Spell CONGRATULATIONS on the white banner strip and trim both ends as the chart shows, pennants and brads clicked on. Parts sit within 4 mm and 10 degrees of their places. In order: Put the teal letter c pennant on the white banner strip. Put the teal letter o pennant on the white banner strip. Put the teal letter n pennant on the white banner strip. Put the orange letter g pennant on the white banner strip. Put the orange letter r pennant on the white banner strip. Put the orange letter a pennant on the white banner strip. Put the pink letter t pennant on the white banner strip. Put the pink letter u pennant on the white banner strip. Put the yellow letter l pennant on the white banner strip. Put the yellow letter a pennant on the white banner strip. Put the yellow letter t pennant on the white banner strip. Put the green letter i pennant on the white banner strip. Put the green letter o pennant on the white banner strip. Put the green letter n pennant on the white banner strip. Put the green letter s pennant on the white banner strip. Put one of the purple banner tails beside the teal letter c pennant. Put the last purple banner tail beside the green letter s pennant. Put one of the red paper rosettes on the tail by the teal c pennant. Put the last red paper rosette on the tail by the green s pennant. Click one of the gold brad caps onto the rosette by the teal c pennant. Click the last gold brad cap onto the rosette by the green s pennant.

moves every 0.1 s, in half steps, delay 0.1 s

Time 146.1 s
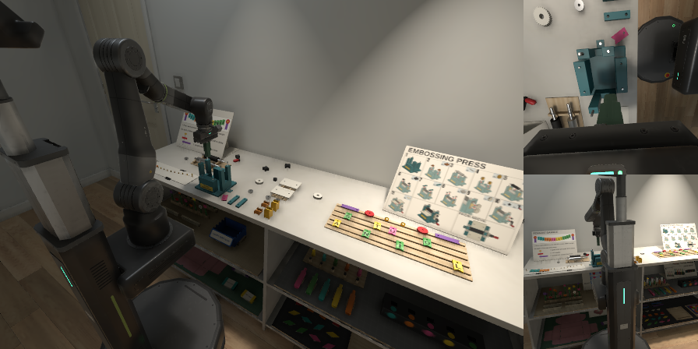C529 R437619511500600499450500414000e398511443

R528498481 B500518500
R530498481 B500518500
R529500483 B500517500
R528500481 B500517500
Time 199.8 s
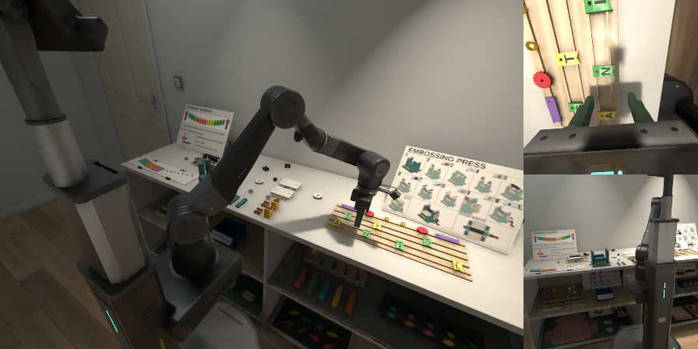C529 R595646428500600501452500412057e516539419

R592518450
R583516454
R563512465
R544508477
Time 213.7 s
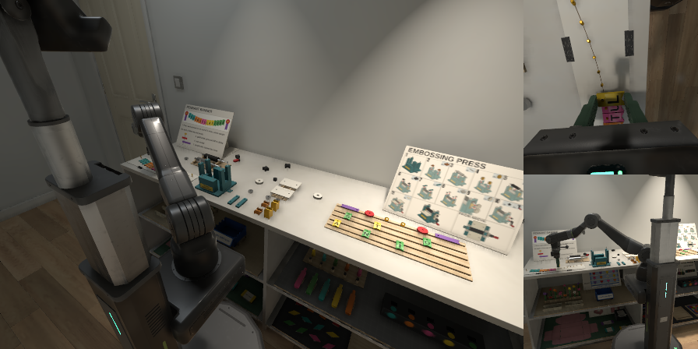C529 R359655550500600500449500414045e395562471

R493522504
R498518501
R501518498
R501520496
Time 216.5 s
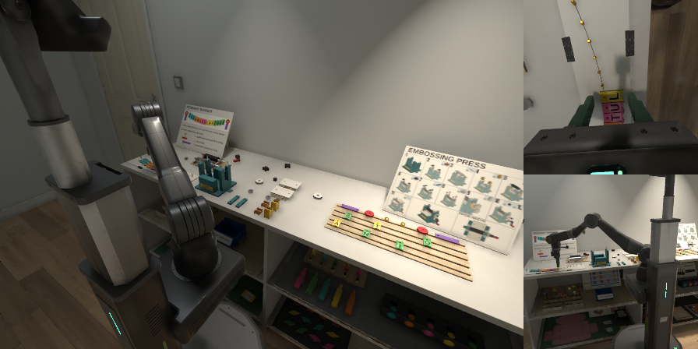C529 R361653549500600500449500414057e396560470

R577446459
R584444456
R584444456
R585444454
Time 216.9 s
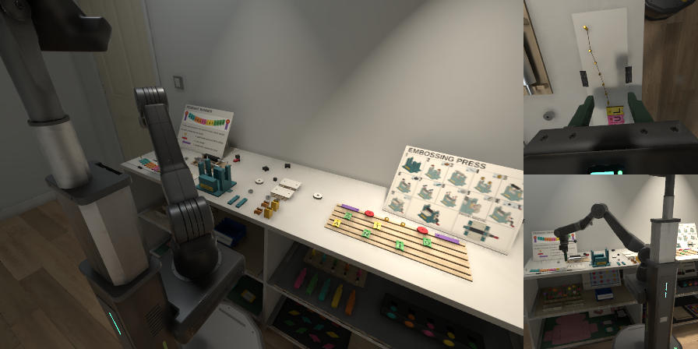C529 R377642541499600501449500414057e407544462

R585444454
R587444455
R589450455
R589456454
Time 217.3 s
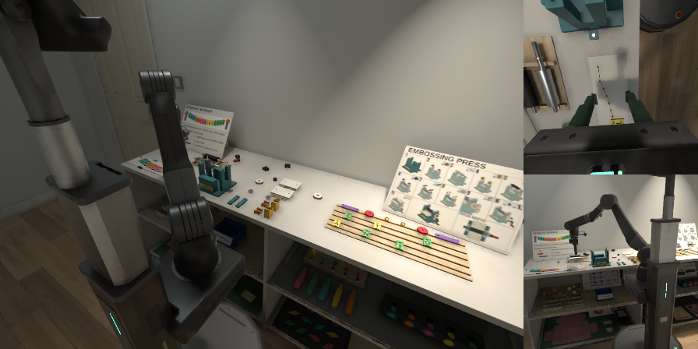C529 R396630532499600501449500414057e419530451

R592460452
R594466451
R596474451
R596480451
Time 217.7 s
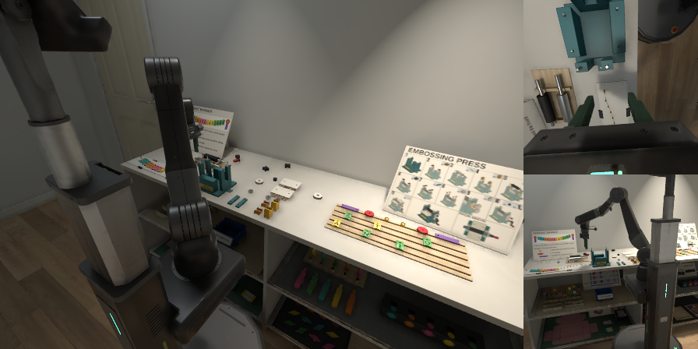C529 R416621522499600501449500414057e430521440

R596486449
R596492449
R598496450
R598498450
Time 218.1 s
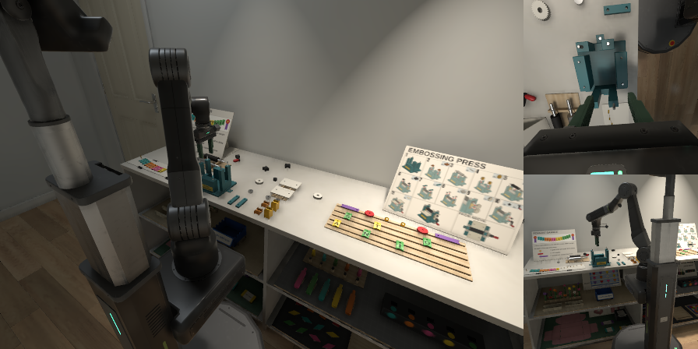C529 R437619511499600500449500414057e440515429

R599502448
R598506450
R598508450
R596510449
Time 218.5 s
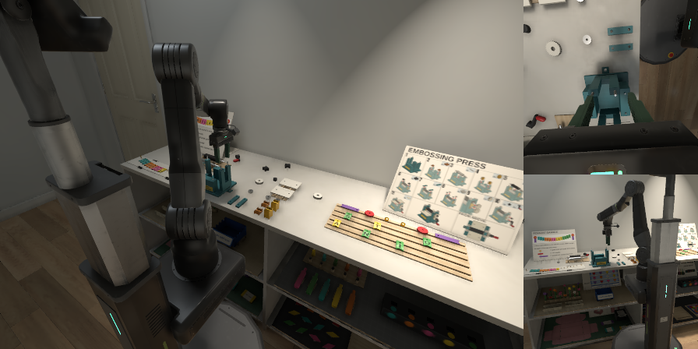C529 R458619500499600500449500414057e447513421

R596512449
R598514452
R598518452
R598520452
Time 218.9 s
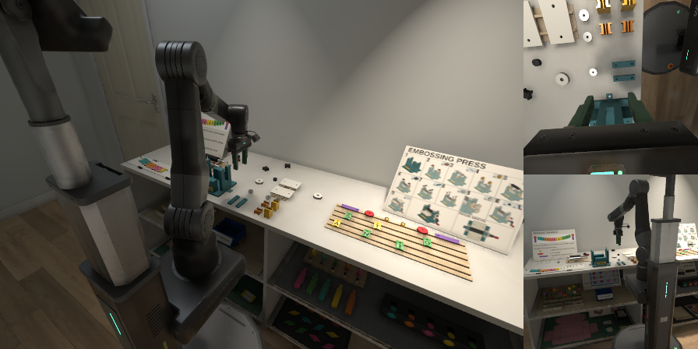C529 R479622489499600500449500414057e452512417

R596522451499502498500
R596524451
R596524451
R596522451
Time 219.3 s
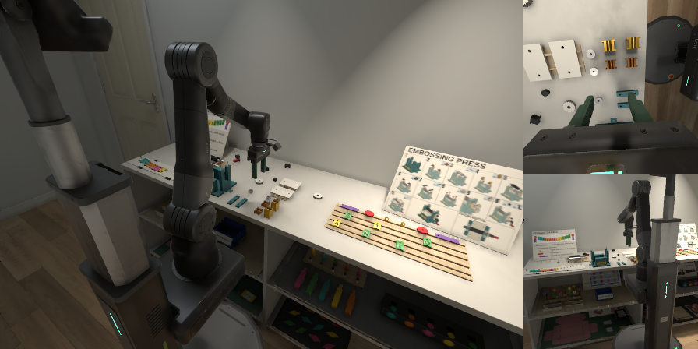C529 R500627479499600500449500414057e458512418

R597522454
R597524454
R596524451
R596524451
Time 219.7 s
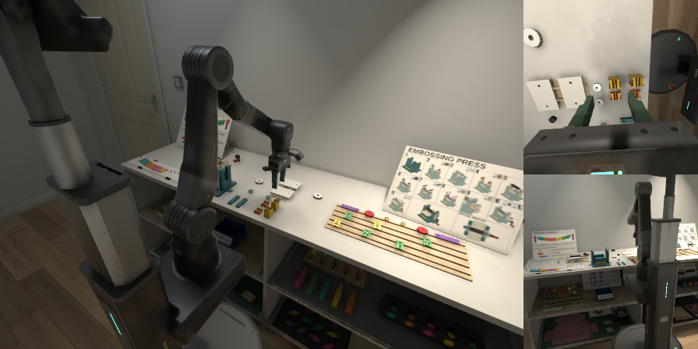C529 R521632468499600500449500414057e467515421

R598522452
R597522454
R595522453
R594524453
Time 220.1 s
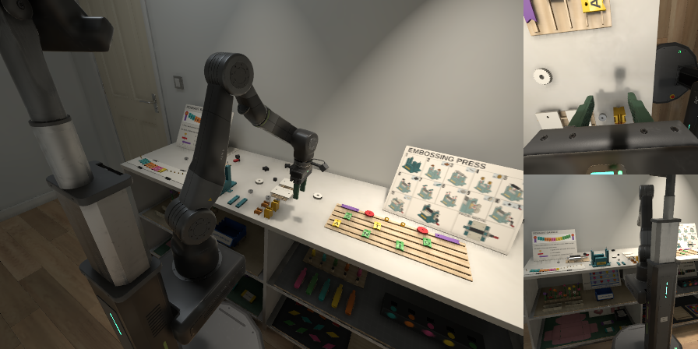C529 R542637457499600500449500414057e480518423

R589522455
R577520461
R558518470
R546518477
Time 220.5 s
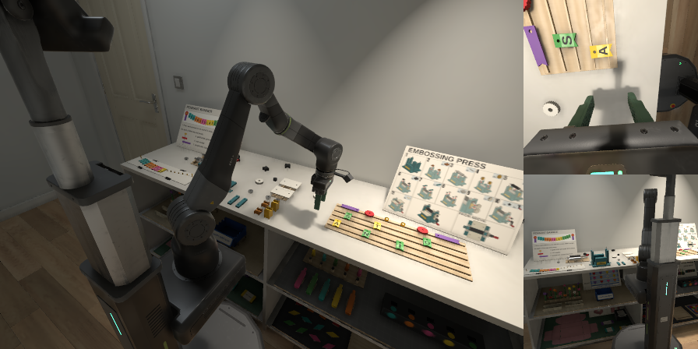C529 R561642448499600500449500414057e494524424

R548526476
R555536471
R548534474
R534524482
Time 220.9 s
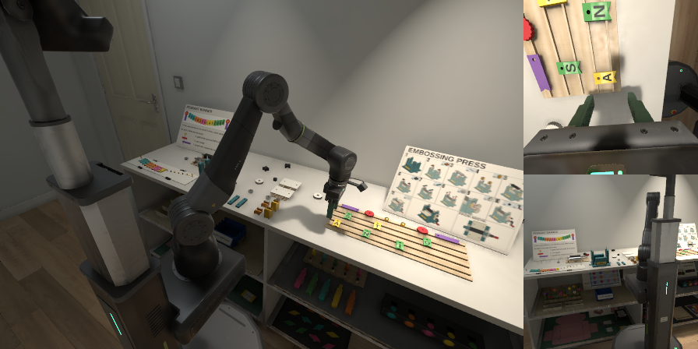C529 R573648442499600500449500414057e504530424

R517510490
hold
hold
hold
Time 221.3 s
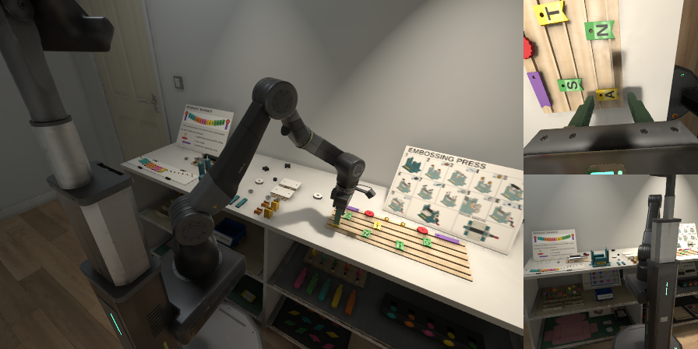C529 R578652439500600500449500414057e509533424

R497514505501498498500
R497528512
R497534510
R497530503
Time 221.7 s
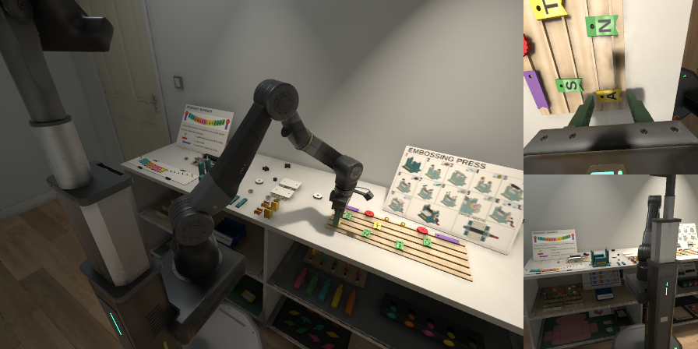C529 R578656441500600500450500414057e510534425

R496516501
hold
hold
R498498499500498500460
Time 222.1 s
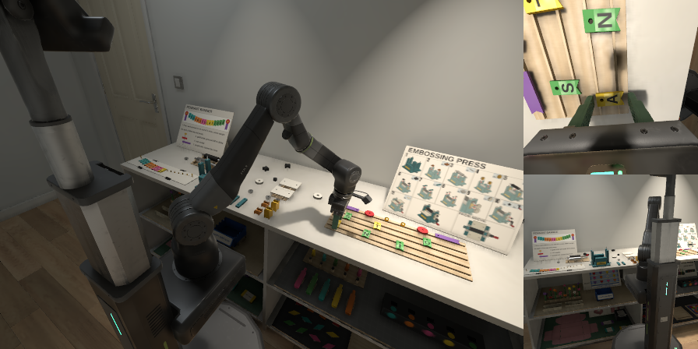C529 R578659441500600500449500414057e512536427

R498498499500498500460
R498498499500500500460
hold
R498498499500500500490
